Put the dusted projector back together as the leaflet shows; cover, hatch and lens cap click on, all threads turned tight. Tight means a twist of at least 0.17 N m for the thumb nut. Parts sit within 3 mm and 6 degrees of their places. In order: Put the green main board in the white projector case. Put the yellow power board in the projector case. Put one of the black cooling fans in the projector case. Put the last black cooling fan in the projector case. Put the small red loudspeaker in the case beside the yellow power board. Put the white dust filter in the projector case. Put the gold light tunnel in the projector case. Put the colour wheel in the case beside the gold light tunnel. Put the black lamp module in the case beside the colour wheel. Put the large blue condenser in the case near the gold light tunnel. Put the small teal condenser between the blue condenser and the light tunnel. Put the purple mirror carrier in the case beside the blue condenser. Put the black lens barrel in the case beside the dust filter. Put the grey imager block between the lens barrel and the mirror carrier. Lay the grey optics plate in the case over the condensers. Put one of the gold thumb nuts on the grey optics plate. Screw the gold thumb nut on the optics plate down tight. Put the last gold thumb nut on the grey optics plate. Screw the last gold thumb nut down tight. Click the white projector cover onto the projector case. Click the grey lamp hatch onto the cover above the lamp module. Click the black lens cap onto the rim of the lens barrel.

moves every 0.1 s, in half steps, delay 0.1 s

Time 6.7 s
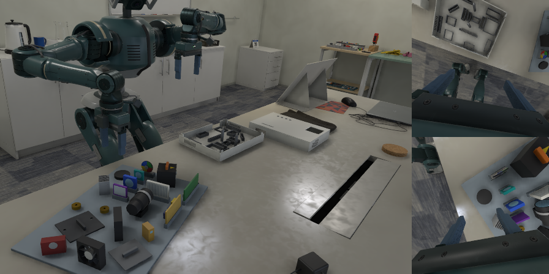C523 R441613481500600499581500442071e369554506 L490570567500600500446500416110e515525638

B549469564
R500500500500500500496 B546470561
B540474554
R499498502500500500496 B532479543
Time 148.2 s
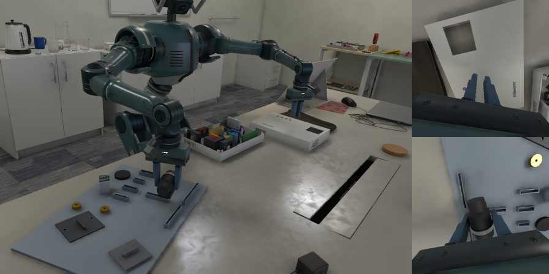C523 R485621449501600499402501520047e424560495 L611616603501600500408501460016e583554673

R599486575500478500500
R595486580500478500500
R591484585500478500500
R585484588500478500500
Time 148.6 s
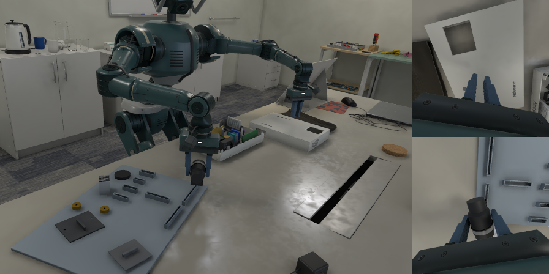C523 R506619465501600499400501504047e436561494 L611616603501600500408501460016e583554673

R579484595502476501500
R576486597502476501500
R572486600501478498500
R568484605501478498500
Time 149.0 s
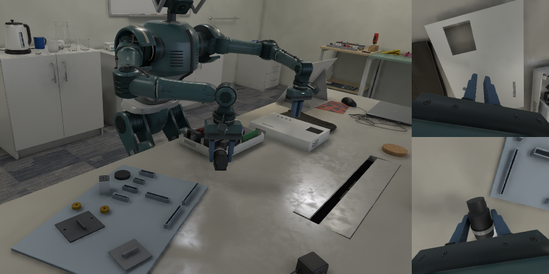C523 R523616484501600500401501487047e448561496 L611616603501600500408501460016e583554673

R558484607500476500500
R554484611500476500500
R548486613502476501500
R543488615502476501500
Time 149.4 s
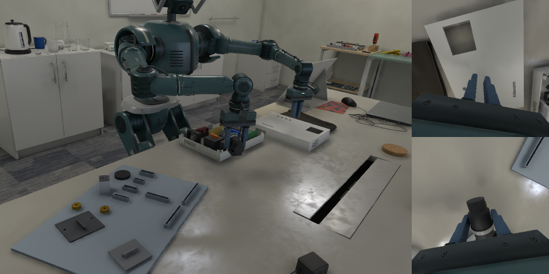C523 R536613507501600499404501470047e460561499 L611616603501600500408501460016e583554673

R535492618500476500500
R527496621500476500500
R520498622500476500500
R514498626502474501500e555496534
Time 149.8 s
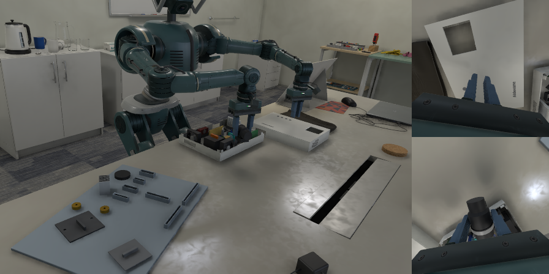C523 R543611532501600500411501454047e472561505 L611616603501600500408501460016e583554673

R506498624502474501500e555498539
R500498623500474500500
R493500623500474500500
R488498620500474500500
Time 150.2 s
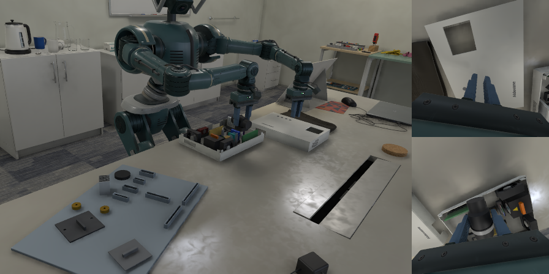C523 R545611558501600500421500439047e484562513 L611616603501600500408501460016e583554673

R485498603502478501500
R485498579502484501500
R490500544502490501500
R497498516500496500500
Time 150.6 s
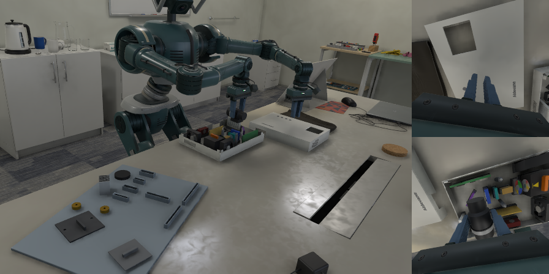C523 R542611579500600500432500427047e492562522 L611616603501600500408501460016e583554673

hold
hold
B496501500
B483503501
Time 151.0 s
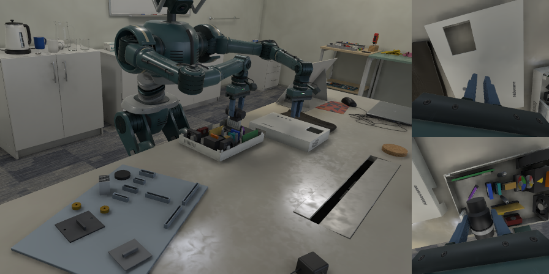C523 R541611582500600500433500426047e493562523 L611616603501600500408501460016e583554673

B467505501
B456507501
B456507501
B465506501
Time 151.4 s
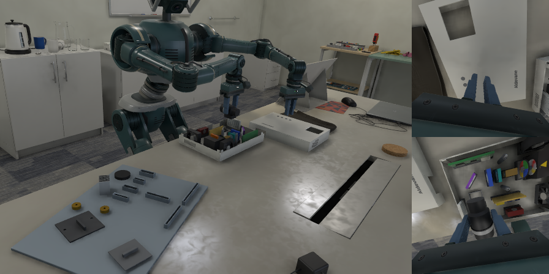C523 R534611590500600500433500426047e486562532 L604616612501600500408501460016e576554682

B482503501
hold
hold
hold
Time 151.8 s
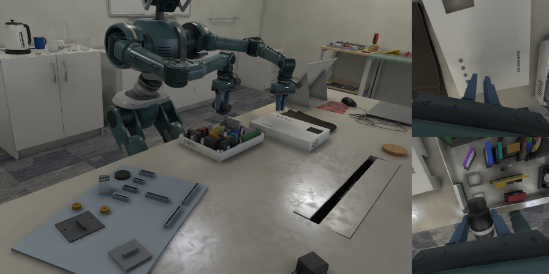C523 R528611598500600500433500425047e480562540 L597616620501600500408501460016e569554690

hold
hold
hold
R501514503
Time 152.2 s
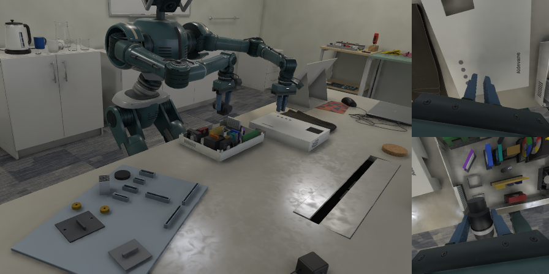C523 R528611598500600500433500425047e480562539 L598616620501600500408501460016e570554690

R500526504
R498522504
hold
hold
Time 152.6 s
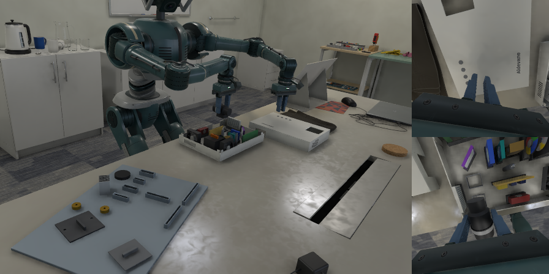C523 R528615598500600500433500425047e480564540 L598616620501600500408501460016e570554690

hold
R502524501
R503552499501502498500
R500566500499502497500
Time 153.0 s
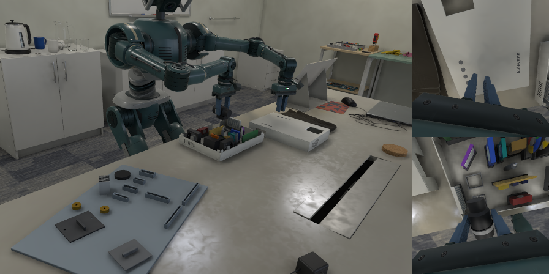C523 R528618598500600500433500425047e480565540 L598616620501600500408501460016e570554690

R501560498
R502538501
R500514500
R499500502501500498500
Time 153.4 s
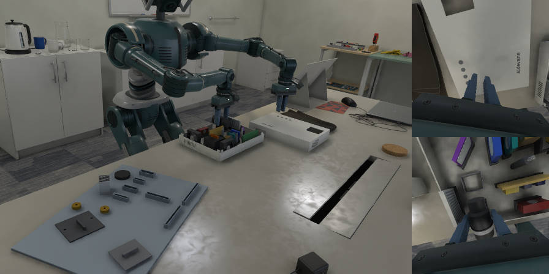C523 R528628598502600500433501426047e479571541 L598616620501600500408501460016e570554690

hold
R500498500
hold
R500500500
R500502500
R500506500500498500500
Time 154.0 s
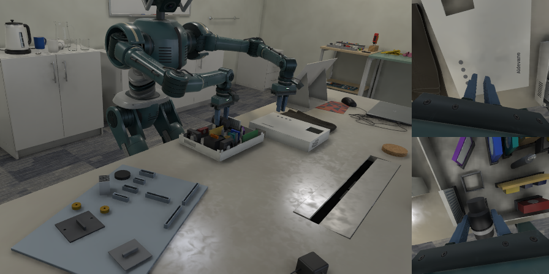C523 R528628598502600500433501426047e478571540 L598616620501600500408501460016e570554690

R500510500
R500512500
R500510500
R500506500
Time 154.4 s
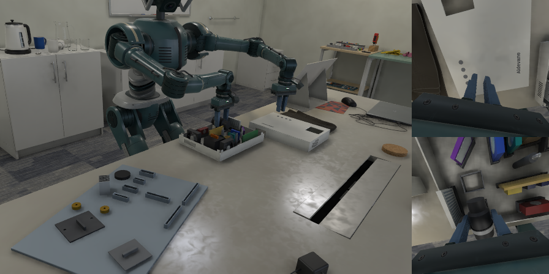C523 R528630598502600500434501425047e478572541 L598616620501600500408501460016e570554690

R500502500
hold
hold
R500502500500500500510
R500502500500500500505
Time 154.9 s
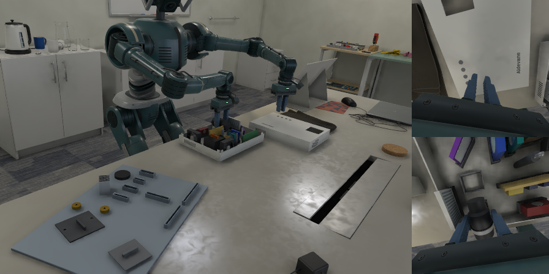C523 R528631598502600500434502425047e478572541 L598616620501600500408501460016e570554690

hold
hold
R500486500
R500444500
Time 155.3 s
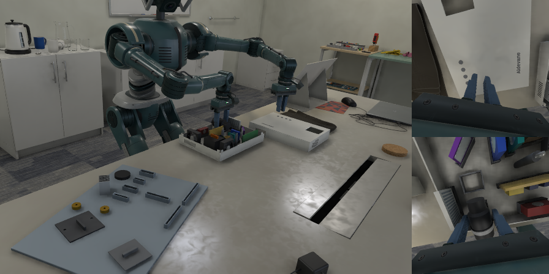C523 R528631598502600500434501425052e478572541 L598616620501600500408501460016e570554690

R503414484500506500500
R507430437500522500500
R510464394499538502500
R507482371501546503500
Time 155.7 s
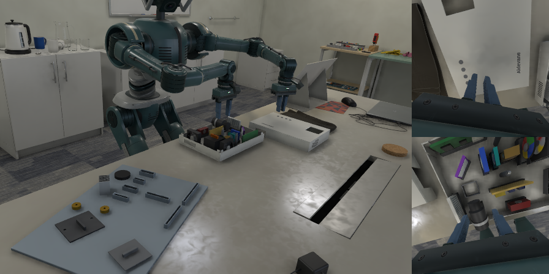C523 R529618590503600500426502433052e477566537 L598616620501600500408501460016e570554690

R503488371502546501500
R495490369500544500500
R487492372499544502500
R479494371499546502500
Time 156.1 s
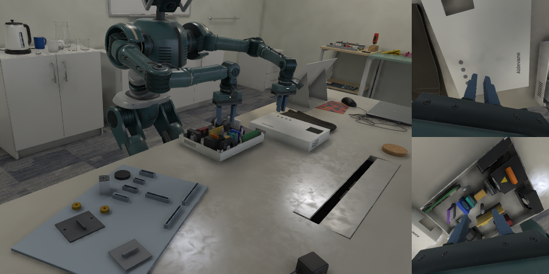C523 R530615563502600500408501460052e465564525 L598616620501600500408501460016e570554690

R470498375498544499500
R464500375498544499500
R460500378500544500500
R452500380499544502500
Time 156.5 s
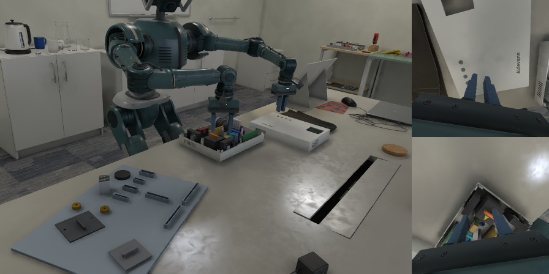C523 R523614536502600499400501492052e451563517 L598616620501600500408501460016e570554690

R443502385499544502500
R435504390500542500500
R428506394500542500500
R421508395499544502500
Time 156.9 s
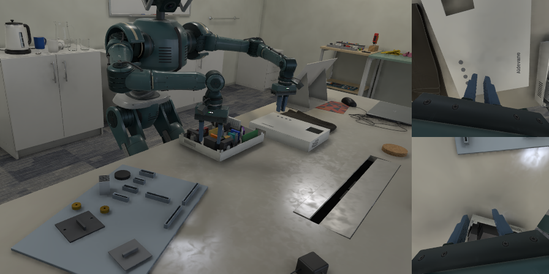C523 R511615512501600499403501523052e437562512 L598616620501600500408501460016e570554690

R416506401499542502500
R412506406500542500500
R407506412500542500500
R402506417500542500500
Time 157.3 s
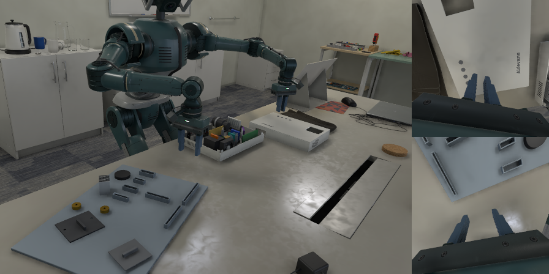C523 R493616491500600499415501552052e422561510 L598616620501600500408501460016e570554690

R398506421500542500500
R393506428500540500500
R387506434500540500500
R387506440500540500500
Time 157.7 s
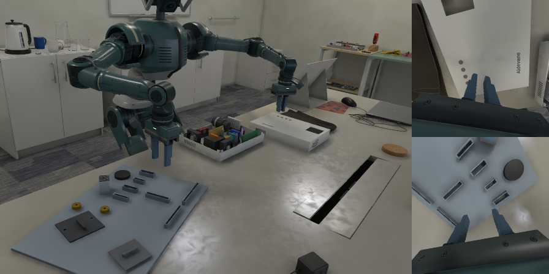C523 R472618475500600500434501575052e407560511 L598616620501600500408501460016e570554690

R384506446499542502500
R379506452499542502500
R384504461500538500500
R402504469500532500500
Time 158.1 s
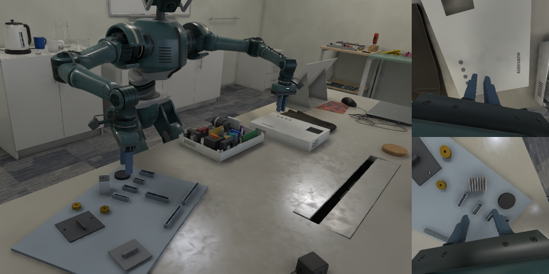C523 R447619464500600499459500591052e393558514 L598616620501600500408501460016e570554690

R426504479500524500500
R463502489
R488500497
hold
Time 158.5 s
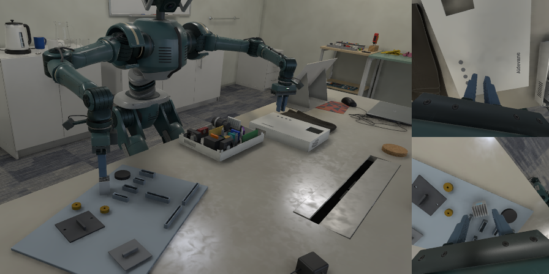C523 R434619460500600499472501596052e385556518 L598616620501600500408501460016e570554690

hold
R500500500
hold
R503516499502502501500
R504536500501502503500
R504552500
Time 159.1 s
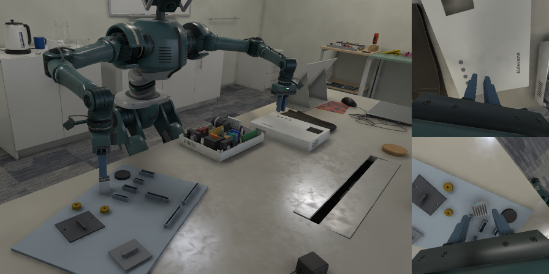C523 R434620460500600500472500596052e386556517 L598616620501600500408501460016e570554690

R501558498
R500544500e508506497
Re503498499
hold
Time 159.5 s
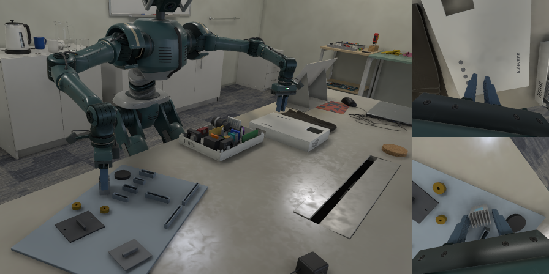C523 R435631460499600500472500596052e388559516 L598616620501600500408501460016e570554690

R498498499500500500496
R498500499
R500500500500500500496
R502500501500500500496
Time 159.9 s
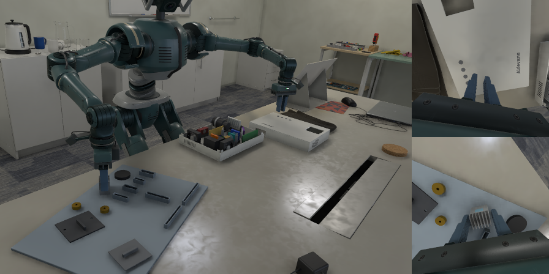C523 R435631460499600500473500596048e388558516 L598616620501600500408501460016e570554690

R500500500500500500496
R500500500500500500496
R500500500500500500496
R500500500500500500496
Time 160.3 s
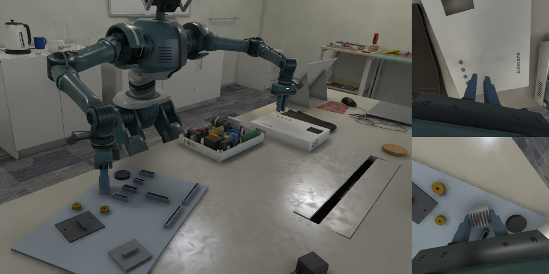C523 R435631460499600500472500596040e388558516 L598616620501600500408501460016e570554690

R500500500500500500496
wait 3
R500466500
R508436502500498500500
R550442512500484500500
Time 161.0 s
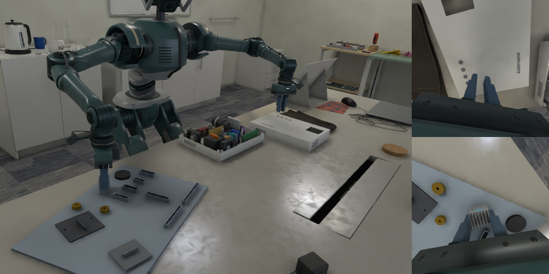C523 R435629460499600500472500596038e388558516 L598616620501600500408501460016e570554690

R597472524500466500500
R622490531500458500500
R624490536500456500500
R620488541500458500500
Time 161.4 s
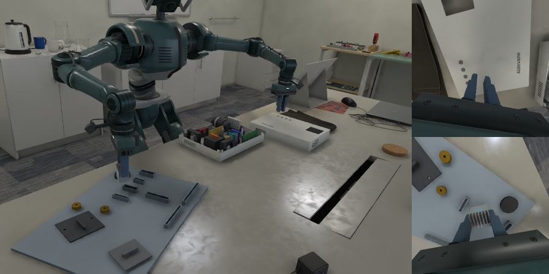C523 R451621464499600500454500589038e395558514 L598616620501600500408501460016e570554690

R617486548500458500500e572502483
R614484554501458498500
R612482562501456498500
R608484566501458498500
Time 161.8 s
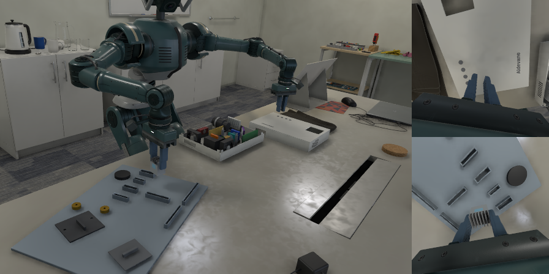C523 R476618474499600499429500571038e410559510 L598616620501600500408501460016e570554690

R604484571500458500500
R599484577500458500500
R596482583501456498500
R592482587501456498500
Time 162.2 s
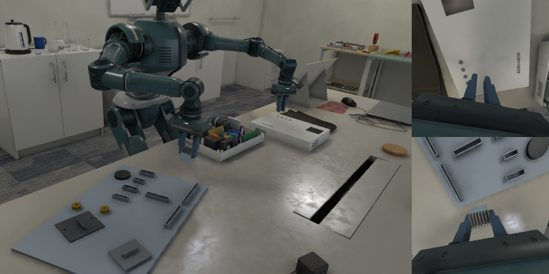C523 R498615489499600499411500546038e425560510 L598616620501600500408501460016e570554690

R586484589500458500500
R581484595500458500500
R576484602501456498500
R572484606501458498500
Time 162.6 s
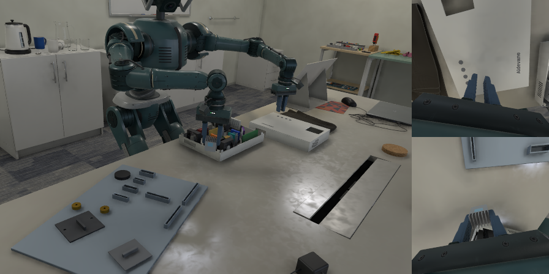C523 R516611508500600499401500516038e441560513 L598616620501600500408501460016e570554690

R567484607501458498500
R561490610500456500500
R552496615500456500500
R546500619500456500500
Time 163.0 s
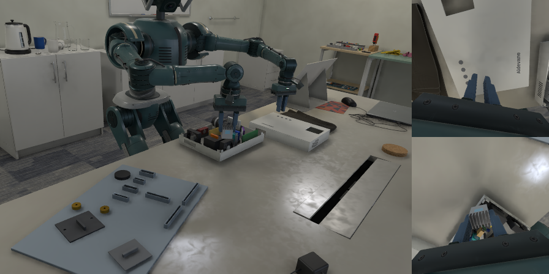C523 R530609531500600499401500485038e455560518 L598616620501600500408501460016e570554690

R540502618501456498500
R533504622503456499500
R528508624502456501500
R521510625500456500500
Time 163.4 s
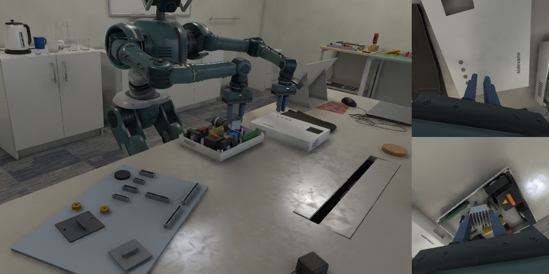C523 R538609556501600500411500454038e469560527 L598616620501600500408501460016e570554690

R515514624500458500500
R507518603501466498500
R503522579503474499500
R502514543503484499500
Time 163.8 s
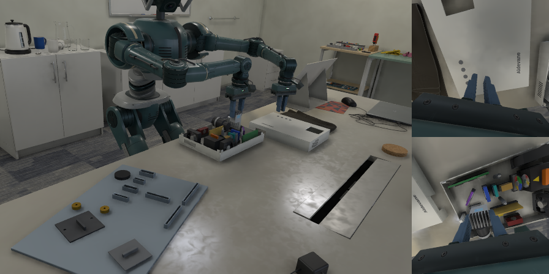C523 R541612581500600500429500430038e479562538 L598616620501600500408501460016e570554690

R499504515500494500500
R500500500
hold
R501502498
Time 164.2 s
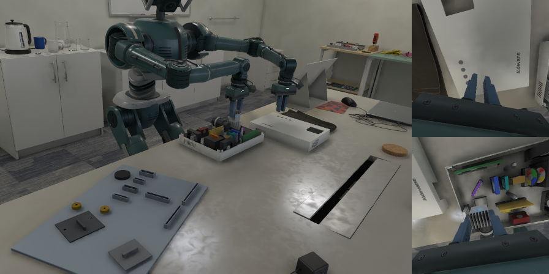C523 R542614587501600500434500425038e481563541 L598616620501600500408501460016e570554690

R499512497
R497524496498500499500
R498534499
R500540500
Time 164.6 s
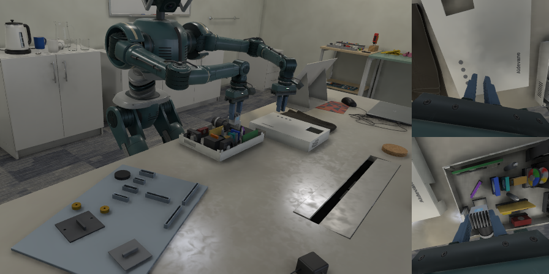C523 R541617586501600499434500425038e481564541 L598616620501600500408501460016e570554690

R500542500
R500540500
R500524500
R500508500
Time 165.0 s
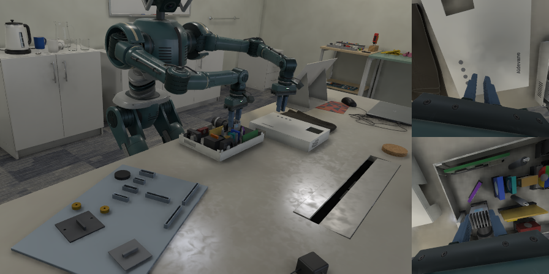C523 R541626586501600499434500425038e480568541 L598616620501600500408501460016e570554690

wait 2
R500502500
R500502500498502499500
R500506500
R500508500
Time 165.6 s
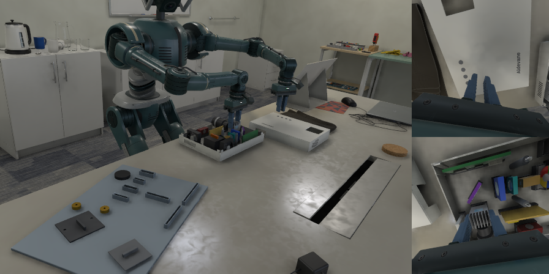C523 R541627586501600499433500426038e480569542 L598616620501600500408501460016e570554690

R500512500
R500512500
R500512500
R500510500
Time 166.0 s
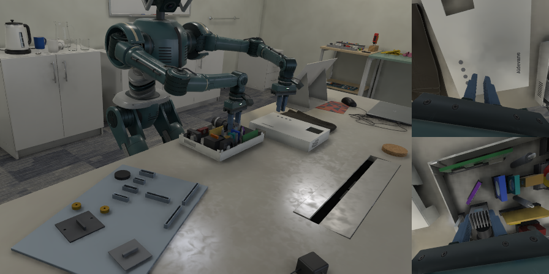C523 R541629586501600499433500426038e480570542 L598616620501600500408501460016e570554690

R500510500
R500508500
hold
hold
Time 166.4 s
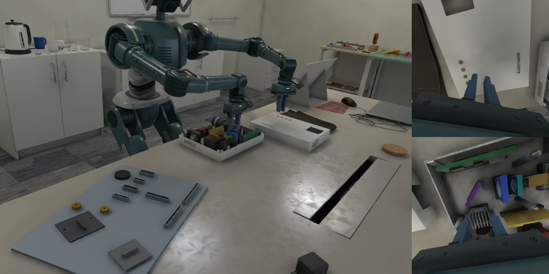C523 R541631586501600498433500426038e480571542 L598616620501600500408501460016e570554690

R500502500500500500510
R500502500500500500508
hold
hold
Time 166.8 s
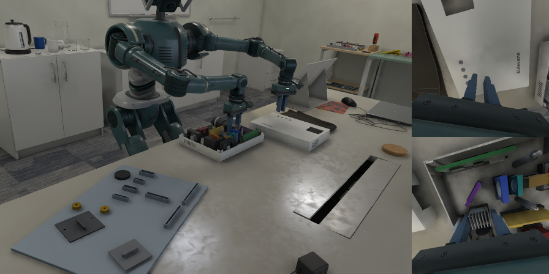C523 R541631586501600498433500426046e480571542 L598616620501600500408501460016e570554690

R500482500
R500438500
R500414480
R500438434
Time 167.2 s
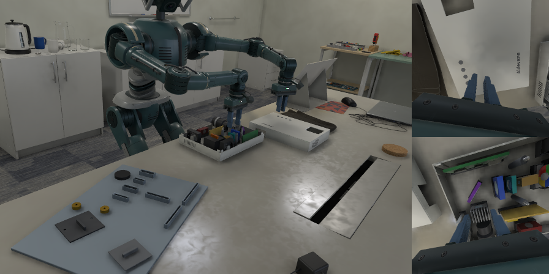C523 R541623586502600499433500426046e480568542 L598616620501600500408501460016e570554690

R497474388502500501496
R493492369
R489494369500502500496
R482496370
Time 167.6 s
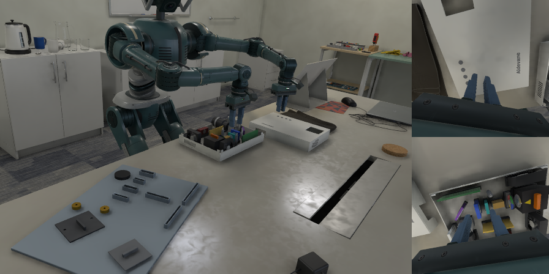C523 R541617564501600499433500426038e473563532 L598616620501600500408501460016e570554690

R473498370500500500496
R465500371500500500500
R457500374500502500496
R451500378
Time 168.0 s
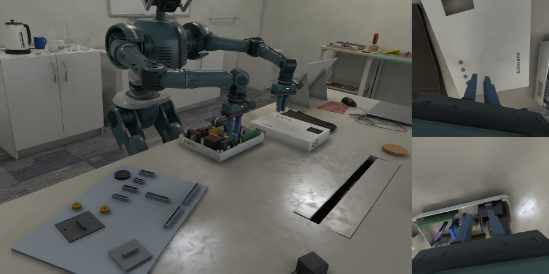C523 R535616536501600499432500426030e462562522 L598616620501600500408501460016e570554690

R443502381500502500496
R437502384
R431506388500500500496
R425508392
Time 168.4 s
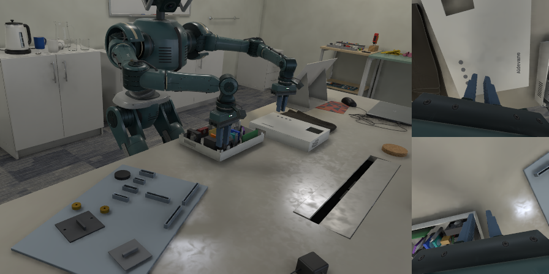C523 R523617511501600500432500427022e448561515 L598616620501600500408501460016e570554690

R417510395
R413510402500502500500
R410510405
R403510410
